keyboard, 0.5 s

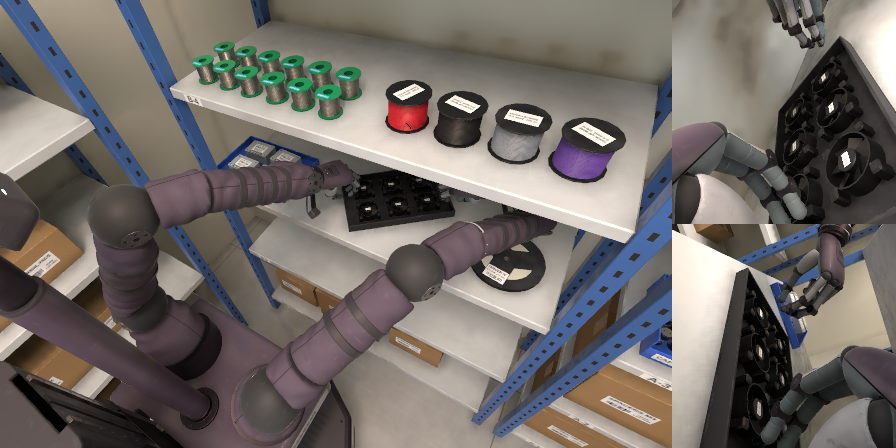R 251 749 685, -8 82 56, -94 -25 22, 16, tips 15 26 140, 24 57 141, 6 57 140, -9 32 70, -22 32 63. L -51 748 727, 8 91 41, -91 23 -34, 16, tips 15 -27 140, 24 -58 141, 6 -57 140, -9 -32 70, -22 -32 63. Camera 1726, -8 77 63, 100 10 0

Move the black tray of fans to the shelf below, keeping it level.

R> a5 f10 w35 L> a6 f9 w33
